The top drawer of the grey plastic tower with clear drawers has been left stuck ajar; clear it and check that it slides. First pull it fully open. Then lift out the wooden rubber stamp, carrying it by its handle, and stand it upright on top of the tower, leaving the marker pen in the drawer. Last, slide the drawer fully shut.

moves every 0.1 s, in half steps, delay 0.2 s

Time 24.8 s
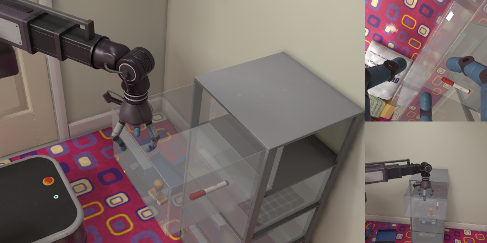C540 R482702473500600500586500551060t500463646i533519646m467519646e460639485

hold
hold
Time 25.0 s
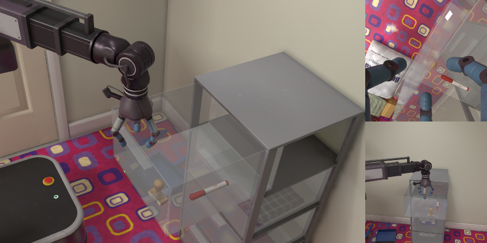C540 R482700473500600500586500551060t500463646i533519646m467519646e460638485

R506500500497510503500
R511500497494522506500
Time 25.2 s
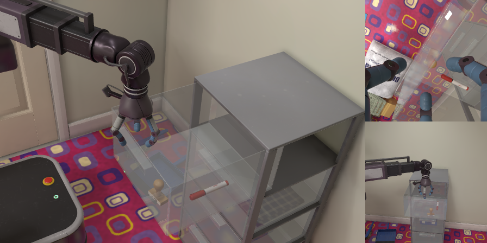C540 R482700473500600500586500551060t500463646i533519646m467519646e460638485

R526500495488542508500
R537498490480562511500
